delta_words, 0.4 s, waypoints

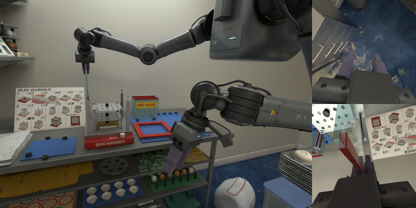R -402 73 996, -19 84 51, -94 0 -35, 8. L 61 274 406, -34 94 -4, 59 25 77, 42. Base. Camera 482, 1 25 97, 100 -5 0

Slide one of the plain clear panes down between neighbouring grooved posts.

R right 2 down 124 near 4 tipaway 1 close 8 B500500500
